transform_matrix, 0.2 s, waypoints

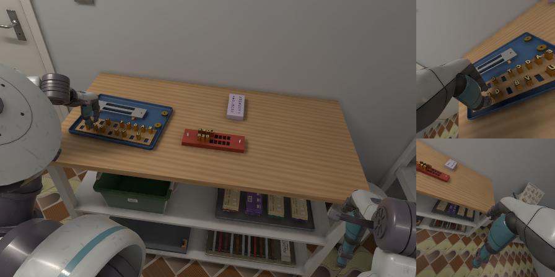R 469 -596 237, 0 0 -100, 100 0 0, 119, tips 21 -13 152, 30 130 154, 6 130 155. L 629 331 63, 0 -1 -100, -95 -32 0, 7, tips 21 -39 154, 24 -78 155, 9 -54 93. Base. Camera 20 -418 831, 67 27 -69, 43 -90 6
right matrix: 0.000 1.000 0.000 0.469 1.000 0.000 0.000 -0.596 0.000 0.000 -1.000 0.237; gripper: 0.119; thumb: 0.021 -0.013 0.152; index: 0.030 0.130 0.154; middle: 0.006 0.130 0.155
left matrix: 0.320 -0.948 -0.001 0.629 -0.948 -0.320 -0.007 0.331 0.006 0.003 -1.000 0.063; gripper: 0.007; thumb: 0.021 -0.039 0.154; index: 0.024 -0.078 0.155; middle: 0.009 -0.054 0.093
base: 0.000 0.000 0.000

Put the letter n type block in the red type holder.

right matrix: -0.001 1.000 0.000 0.469 1.000 0.001 0.000 -0.596 0.000 0.000 -1.000 0.237
left matrix: 0.320 -0.947 -0.001 0.630 -0.947 -0.320 -0.007 0.331 0.006 0.003 -1.000 0.056; gripper: 0.012; thumb: 0.021 -0.035 0.154; index: 0.023 -0.082 0.155
